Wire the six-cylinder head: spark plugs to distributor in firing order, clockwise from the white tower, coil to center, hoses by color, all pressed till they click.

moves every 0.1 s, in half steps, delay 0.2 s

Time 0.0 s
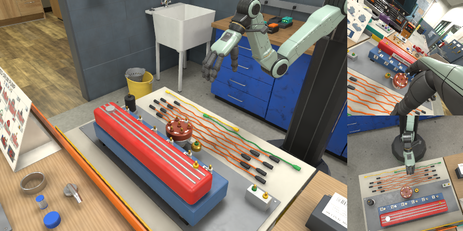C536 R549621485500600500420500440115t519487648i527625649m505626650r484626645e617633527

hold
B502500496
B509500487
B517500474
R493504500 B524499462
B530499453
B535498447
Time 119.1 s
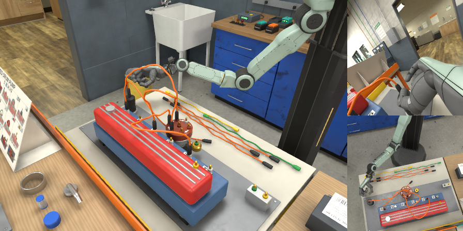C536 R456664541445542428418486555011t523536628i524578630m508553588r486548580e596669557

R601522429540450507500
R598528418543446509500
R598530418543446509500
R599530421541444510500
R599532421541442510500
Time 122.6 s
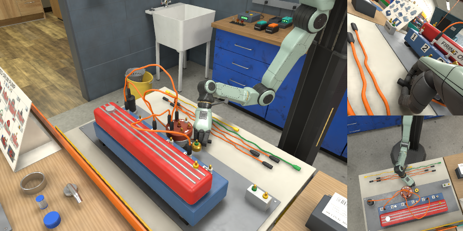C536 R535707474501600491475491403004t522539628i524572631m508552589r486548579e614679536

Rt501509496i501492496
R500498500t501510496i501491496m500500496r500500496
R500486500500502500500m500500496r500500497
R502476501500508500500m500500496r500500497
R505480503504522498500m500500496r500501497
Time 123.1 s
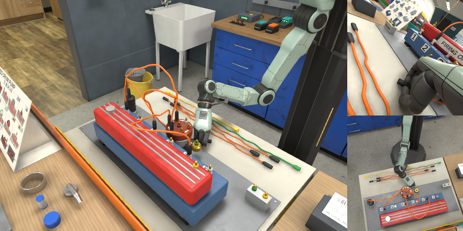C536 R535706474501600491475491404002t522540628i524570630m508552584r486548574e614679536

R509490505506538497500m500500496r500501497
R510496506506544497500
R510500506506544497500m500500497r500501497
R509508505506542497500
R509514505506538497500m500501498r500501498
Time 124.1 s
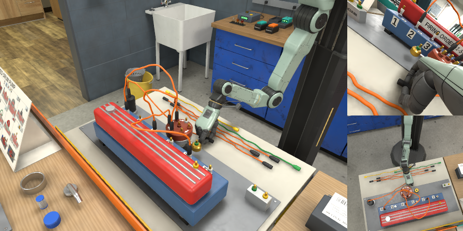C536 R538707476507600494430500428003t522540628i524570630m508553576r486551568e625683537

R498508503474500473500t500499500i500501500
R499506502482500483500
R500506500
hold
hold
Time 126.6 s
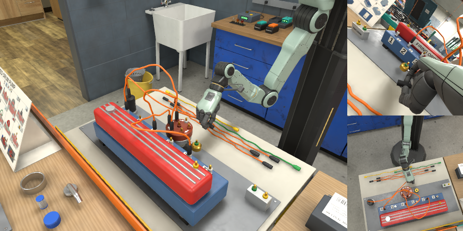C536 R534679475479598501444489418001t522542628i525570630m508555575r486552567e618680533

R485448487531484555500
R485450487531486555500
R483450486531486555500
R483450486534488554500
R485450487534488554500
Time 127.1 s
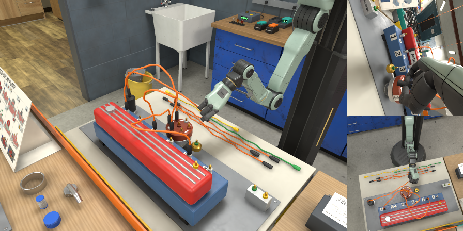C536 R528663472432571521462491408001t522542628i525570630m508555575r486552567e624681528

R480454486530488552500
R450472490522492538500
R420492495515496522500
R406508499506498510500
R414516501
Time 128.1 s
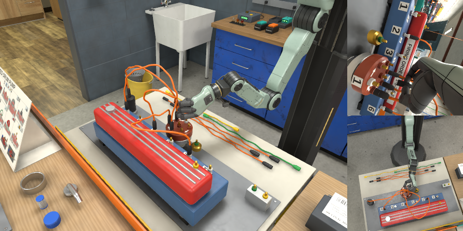C536 R501657470411537528470500404001t522542627i525570630m508555575r486552567e618678525

hold
hold
hold
R501500503
hold
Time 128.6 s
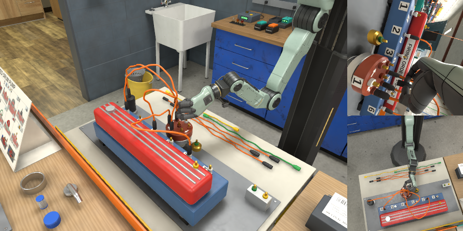C536 R501657470411537527470500404001t522542627i525570630m508555575r486552567e618678525

hold
R500500500
Rt506529480
R500502500499498502500
R500508500494494506500
R499516502490490510500
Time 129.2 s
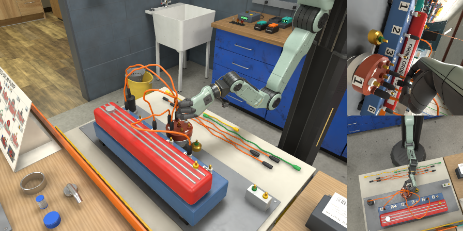C536 R501658470411537526472499404001t522542627i525570630m508555575r486552567e619678525

R499528502486486513500
R498538503486488513500
R500534504491498508500
R500522500496506502500
R501512498500496500500
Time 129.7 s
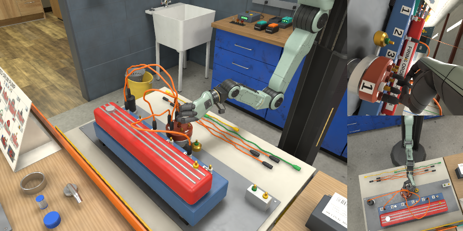C536 R501665470406531516479487403001t522542627i525570630m508555575r486552567e626682532

R500512500499484502500
R499514502498494503500
R497514501498512503500
R499512497
R499510497
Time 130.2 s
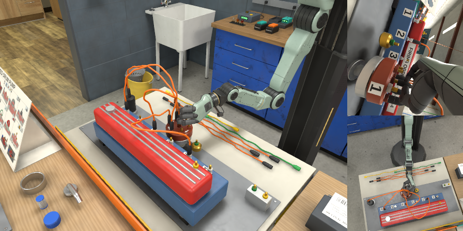C536 R501667470406529516479484404001t521542627i525570630m508555575r486552567e628683533

R498508499500502500500
hold
hold
hold
R496516500501492498500
R493524500501488498500
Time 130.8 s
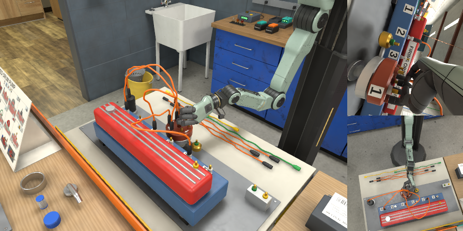C536 R501667470406528517478484404001t521542627i525570630m508555575r486552567e628683533

R493526500500500500500
R496524500500516500500
R496526500499524502500
R494528499499512502500
R496526500503492499500t507528482
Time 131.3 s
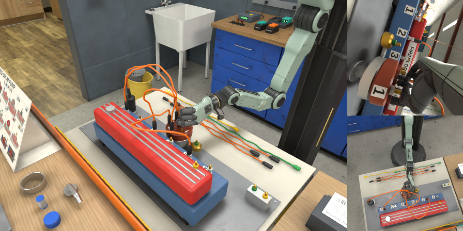C536 R501669470406528519475483405001t520543627i525570630m508555575r486552567e628683533

R495526501503482499500
R494526503501478498500
R494526503503476499500
R493526500503478499500
R493522500503490499500
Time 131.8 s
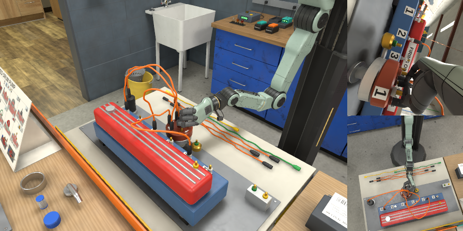C536 R501669469404527507488482402000t519543627i525570629m508555575r486552567e629684535

R493520500503508499500
R494520499503520499500
R496520500503524499500
R495520501503524499500
R493520500503524499500
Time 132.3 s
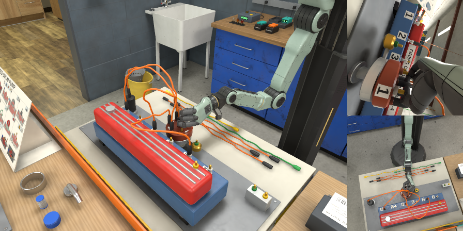C536 R501670470404527511483481403000t519543627i525570629m508555575r486552567e629684534

R495520501503516499500
R495520501504500498500
R495522501504486498500
R494522503503480499500
R494522503503478499500
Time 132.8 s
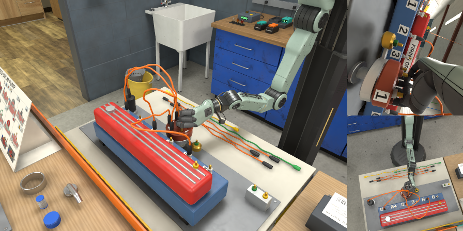C536 R501670470405527518477482405000t519543627i525570629m508555575r486552567e629683533

R493522500503476499500
R493520500504484498500
R494516499506500494500
R495514497507514492500
R497510498507518492500
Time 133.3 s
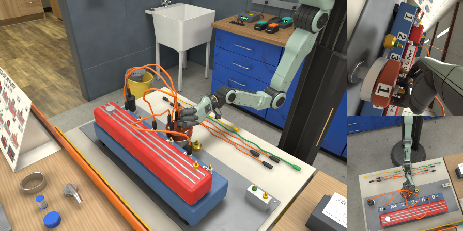C536 R501670470404527505490482402000t519543626i525570630m508555575r486552567e628684536

R498502499506512494500
R498498499505506496500
R498498499502502497500
hold
hold
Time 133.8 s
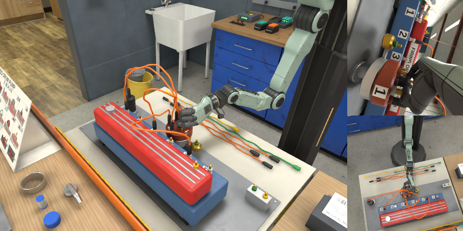C536 R501670470407532515480486403001t521542627i525570629m508555575r486552567e627683533

Rt504521488i504480488
Rt501507497i501493497
Rt500499500i500499500
R499498502i501500500
Ri500501500
Rt500500499
Rt500498499i499503499
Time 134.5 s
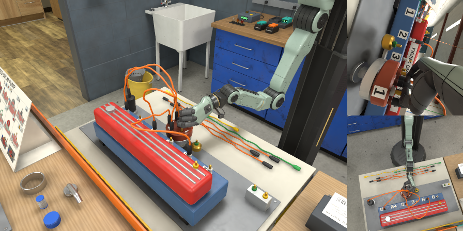C536 R501669470407532515480487403004t520540628i525572630m508555575r486552567e627683533

Rt501495500i499505500m500499505r500498504
Rt502495501i499506500m500498508r500497507
Rt501497501i499504501m500498509r500497508
R503500499t501500501i500501501m500499508r500499507
R510492499m500500506r500500505
R524480498i500499500r500500504
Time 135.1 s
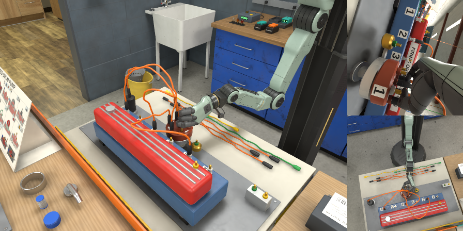C536 R501669470407532515479487403011t522535628i523578630m508552585r486548576e627683533

R556464502m500500502
R585454509499500497500
R602460510496502491500
R606478508490504481500
R591508499481506464500
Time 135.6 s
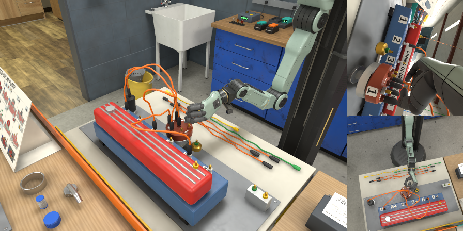C536 R515661471407534515479486403010t522536629i523577631m508552589r486548579e635685536

R575532490473508450500
R569544484470510444500
R572546484471512442500
R573544485474512441500
R572542484474512441500
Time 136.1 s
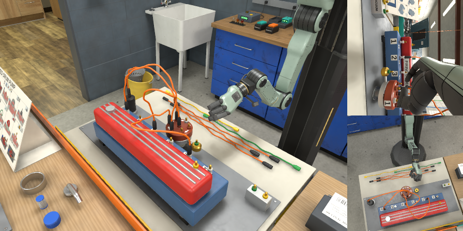C536 R542670468433573508463476410010t522536629i523577631m508552589r486548580e639686537

R573544482474514441500
R573544482476514442500
R574542483476514442500
R573542485477514440500
R573542485479514440500
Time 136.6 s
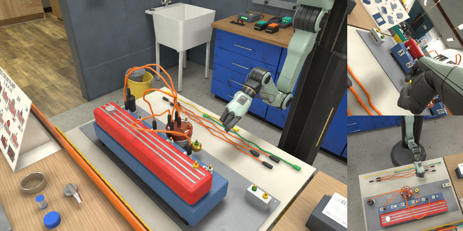C536 R564682463480598492441481422010t522536629i523577631m508552589r486548580e640686538

R569538484480514442500
R554530487485510454500
R535520490489506471500
R518510497495504485500
hold
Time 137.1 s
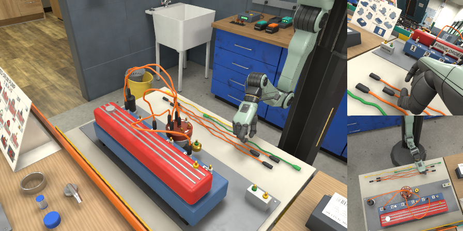C536 R581691458520595477428498430010t522536629i523577631m508552589r486548580e644687541

hold
R498502499
R503510495
R510522490502498501500
R516534484
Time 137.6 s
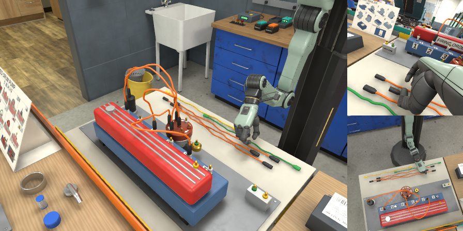C536 R583693457524594475428500431010t522536629i523577631m508552589r486548580e644687542

R517540482
R511540488
R506536494
R501526498
R499516497
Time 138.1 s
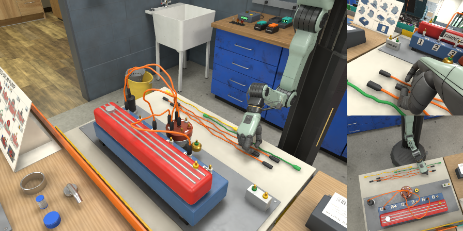C536 R587703454524594476428501431010t522536629i523577631m508552589r486548580e649688545

R494508494500506500500
R486502488500514500500
R476498477499522502500
R474500473501524503500
R486508485
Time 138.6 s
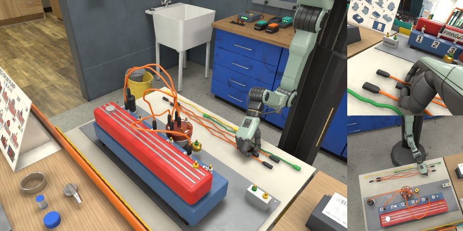C536 R582705450520594473420500440010t522536629i523577631m508552589r486548580e648687544

R500516500500500500500t500501500i500498500
R506514506t500502500i501495500
R502506504t500499500
R500504500t500499500i501495500
Ri500495500
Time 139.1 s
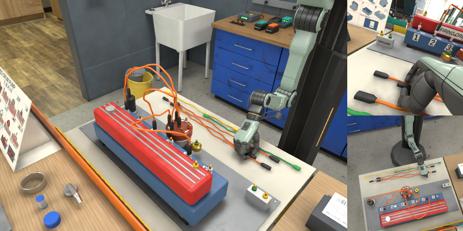C536 R582707450519594473419500441007t522536629i524574631m508552589r486548580e648687544

Ri500495500
Ri499500500
R502504501t501509497i502493496m500500499r500500499
Rt502520491i504483490m500500497r500500497
Rt504530484i506474482m500500496r500500496
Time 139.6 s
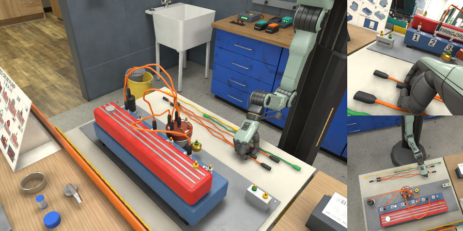C536 R582707450519594473419500441007t522535628i524571630m508552589r486548579e648687544

Rt504530483i507472480m500500496
R500488500t503527485m500500496r500500497
R500468500m500500496r500500497
R497440501501498503500t502526486i507470479m500500496r500500497
R493418500503496506500i507470478m500500496r500501497
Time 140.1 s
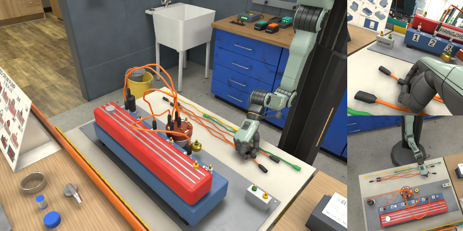C536 R582703450519594473419500441000t524543626i524571631m508552582r486548574e647687543

R472422505511490520500t502526485i507469478m500500496r500501497
R449436508519482539500
R438448511523478548500t503526484m500501497r500501497
R437452513525478549500
R437452513527478550500
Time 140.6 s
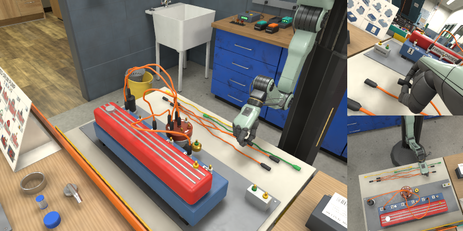C536 R569684453492599489430486430000t524543626i524571631m508553577r486550569e639685534

R436452512527478550500m500501499r500502499
R437454510529480549500
R437454510529480549500
R438454511529480549500
R436454512531480550500
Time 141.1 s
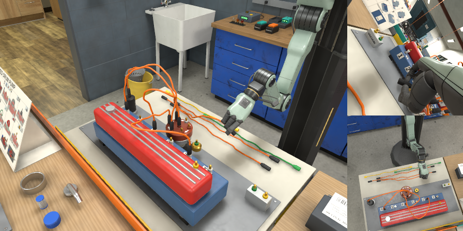C536 R550671457448585508455481413000t524543626i524571631m508554575r486552568e633683528

R437454510532480548500
R437452510532482548500
R435454509532484548500
R432458507531484546500
R423474502522488534500
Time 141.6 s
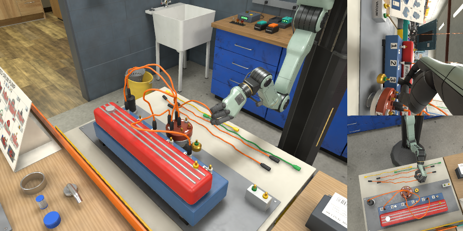C536 R530656460415549518477495403000t524543626i524571631m508554575r486552568e630682526

R411494498511494518500
R409508494503498506500
R417516492
R441518494
R467514497
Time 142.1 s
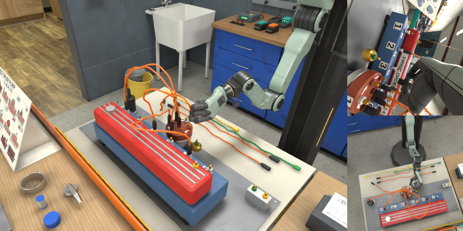C536 R509655459409537518481500402000t524543626i524571631m508554575r486552568e620678523

R487510499
R496504500
hold
hold
hold
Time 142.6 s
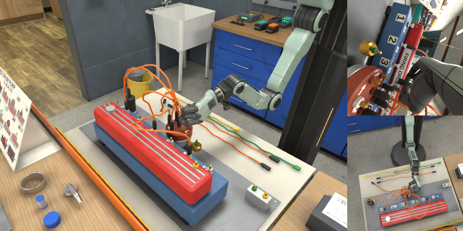C536 R504658459409537517481500402000t524543626i524571631m508554575r486552568e618677523

hold
hold
R499508502500502507500
R498520503500506516500
R500534504501508519500
R500540504500508516500
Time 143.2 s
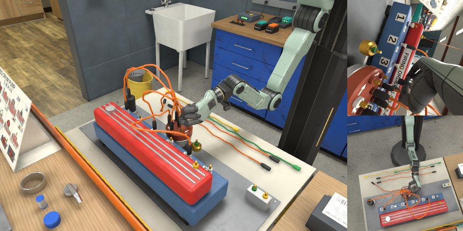C536 R503659459407532519479499402000t524543626i524571631m508554575r486552568e621679524

R501532503499510509500
R500520500500508504500
R500514500501496503500
R500512500499484502500
R499510502498494503500
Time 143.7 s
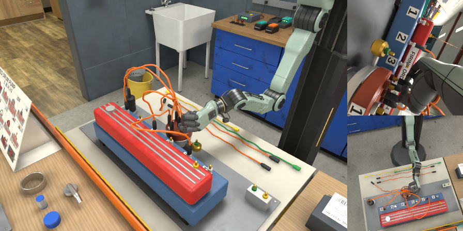C536 R503666460406524525473497404000t524543626i524571631m508554575r486552568e625681526

R499510502498512503500
R501510498499512502500
hold
hold
hold
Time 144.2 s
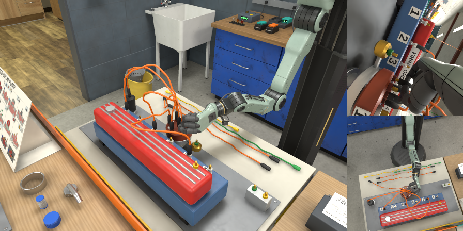C536 R503667460406522525473494404000t523544626i524572631m508554575r486552568e626681527

hold
hold
R497516501499494502500
R497522501497488505500
R499524502497500505500
R497522501498516503500
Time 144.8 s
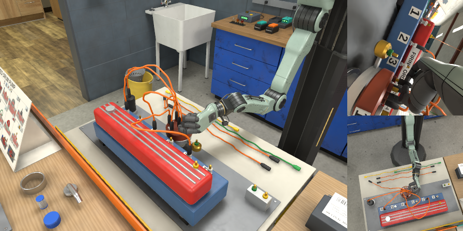C536 R503668460404520520478492403000t523544626i524572631m508554575r486552568e627682529

R496524500501524503500
R497524501502514501500
R497524501503494499500
R496524502501482498500
R495524504501480498500
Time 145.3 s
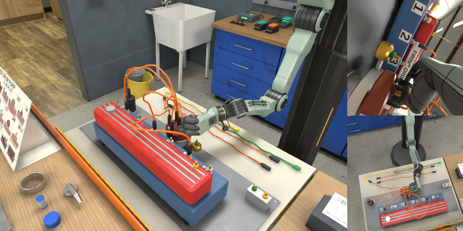C536 R503669460406518530468490406000t522544626i524572631m508554575r486552568e628682527

R496524502503480499500
R496524502503478499500
R495524501503484499500
R495518501503500499500
R497518501503514499500
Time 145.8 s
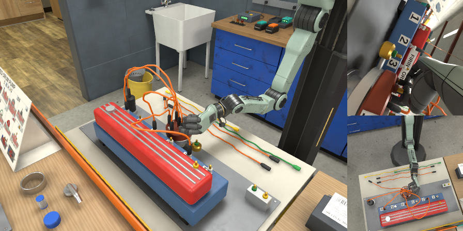C536 R503670459402518510488489401000t522544625i524572631m508554575r486552568e629683532

R498518499503520499500
R497518501501522498500
R497518501501524498500
R497518501503524499500
R497518501503516499500
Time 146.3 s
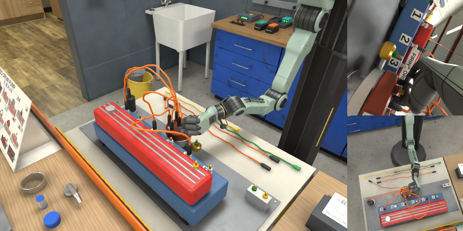C536 R503670460405518524474489404000t522544626i524572631m508554575r486552568e628682528

R496518502503500499500
R496518502503486499500
R496518502503480499500
R496518502503478499500
R496518502503478499500
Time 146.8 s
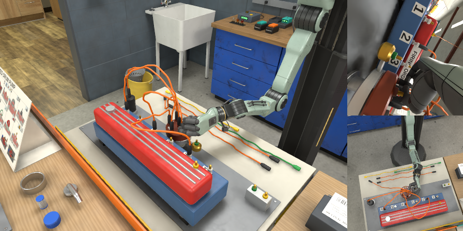C536 R503670460405518525473489404000t522543626i524571631m508554575r486552568e629682529

R496518502504482498500
R497514501505496496500
R498512499507514492500
R498508499507522492500
R500502500506516494500
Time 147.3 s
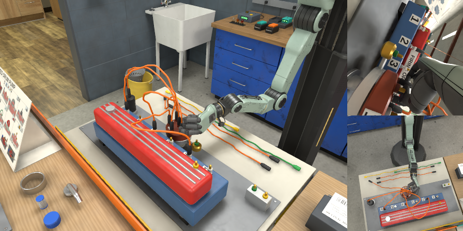C536 R503670460403519514483490402000t522544626i524572631m508554575r486552568e628683530

R500496500505506496500
R500496500
R500496500501500498500
hold
hold
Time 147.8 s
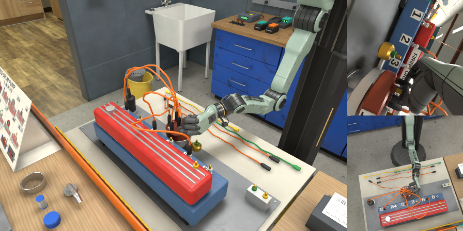C536 R503669460405523523475494403000t524543626i524571631m508554575r486552568e627682528

Rt502522487i506474483
Rt500509496i502489495
Rt500499500i500499500
Ri500501500
hold
Rt500500499i500500499
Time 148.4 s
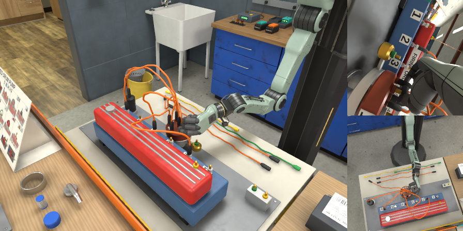C536 R504669460405523523475495403004t524541627i524573632m508554575r486552568e627682527

Rt500498499i500502499
Rt499495500i499505499m500499503r500499503
Rt498494502m500499507r500497507
Rm500501508r500497508
R502500501t499499502i500500499m500500507r500498507
R510494499i500499500m499500507r500499505
